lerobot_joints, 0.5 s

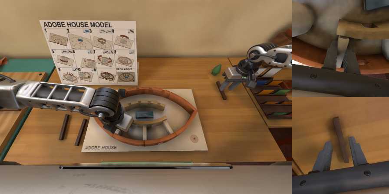R joints 84 61 -112 81 -89 62 -160, 456 -404 45, 0 0 -100, -1 100 0, 34. L joints 60 38 -97 131 -124 87 70, 253 100 52, 0 0 -100, -43 -90 0, 13. Torso joints 456. Base. Head 0 58. Camera 109 0 514, 53 0 -85, 0 -100 0
{"right_j1.pos": 84.2, "right_j2.pos": 61.1, "right_j3.pos": -112.1, "right_j4.pos": 81.3, "right_j5.pos": -88.9, "right_j6.pos": 62.5, "right_j7.pos": -160.1, "right_grip.pos": 31, "left_j1.pos": 60.3, "left_j2.pos": 37.6, "left_j3.pos": -96.6, "left_j4.pos": 130.9, "left_j5.pos": -123.9, "left_j6.pos": 87.4, "left_j7.pos": 70.3, "left_grip.pos": 12, "t1.pos": 455.8, "forward.pos": 0.0, "left.pos": 0.0, "turn_left.pos": 0.0, "pan.pos": 0.0, "tilt.pos": 58.0}

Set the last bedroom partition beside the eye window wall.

{"right_j1.pos": 84.2, "right_j2.pos": 61.1, "right_j3.pos": -112.1, "right_j4.pos": 81.3, "right_j5.pos": -88.9, "right_j6.pos": 62.5, "right_j7.pos": -160.1, "right_grip.pos": 31, "left_j1.pos": 59.1, "left_j2.pos": 37.5, "left_j3.pos": -97.5, "left_j4.pos": 129.7, "left_j5.pos": -125.6, "left_j6.pos": 86.2, "left_j7.pos": 69.8, "left_grip.pos": 0, "t1.pos": 455.8, "forward.pos": -0.1, "left.pos": 0.0, "turn_left.pos": 0.0, "pan.pos": 0.0, "tilt.pos": 57.9}
